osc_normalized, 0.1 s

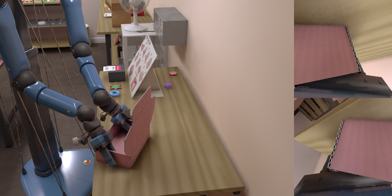R 568 -241 788, 62 -16 -77, -14 94 -31, 34. L 538 0 787, 56 30 -77, -11 95 29, 34. Base. Camera 1057 -952 1569, -37 79 -50, 91 42 -1

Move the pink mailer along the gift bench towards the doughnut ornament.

[0.000, 0.000, 0.000, 0.000, 0.000, 0.000, 0.28, 0.000, 0.000, 0.000, 0.000, 0.000, 0.000, 0.28, 0.000, 0.000, 0.000]
